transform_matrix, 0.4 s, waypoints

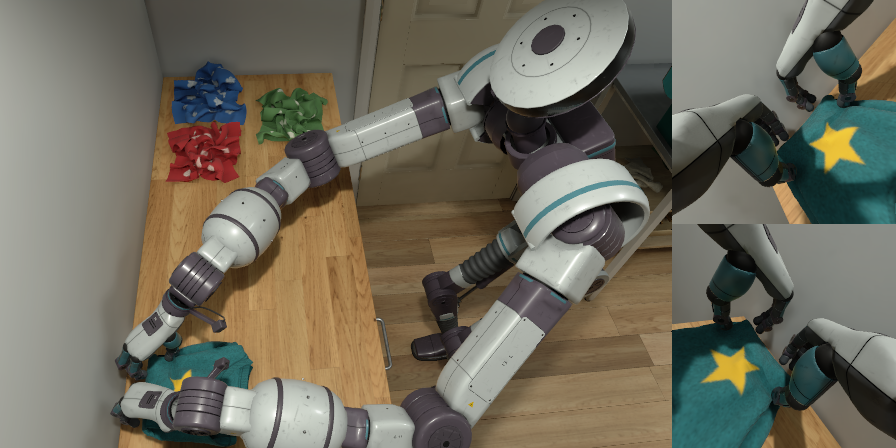R 940 178 879, 12 0 -99, 91 39 11, 44, tips 21 26 153, 30 90 154, 6 90 155. L 944 302 882, 13 1 -99, -89 44 -11, 44, tips 21 -26 153, 30 -90 155, 6 -90 154. Base. Camera 710 720 2019, -17 -59 -79, -98 20 5
right matrix: -0.391 0.913 0.119 0.940 0.919 0.394 -0.001 0.178 -0.048 0.109 -0.993 0.879; gripper: 0.044; thumb: 0.021 0.026 0.153; index: 0.030 0.090 0.154; middle: 0.006 0.090 0.155
left matrix: -0.439 -0.889 0.130 0.944 -0.896 0.444 0.006 0.302 -0.062 -0.114 -0.992 0.882; gripper: 0.044; thumb: 0.021 -0.026 0.153; index: 0.030 -0.090 0.155; middle: 0.006 -0.090 0.154
base: 0.000 0.000 0.000

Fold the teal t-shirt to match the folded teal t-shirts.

right matrix: -0.391 0.912 0.119 0.940 0.919 0.394 -0.001 0.178 -0.048 0.109 -0.993 0.872; thumb: 0.021 0.027 0.153; index: 0.029 0.089 0.154
left matrix: -0.439 -0.889 0.131 0.944 -0.896 0.443 0.005 0.302 -0.063 -0.115 -0.991 0.875; thumb: 0.022 -0.026 0.153; index: 0.030 -0.089 0.155; middle: 0.006 -0.089 0.154
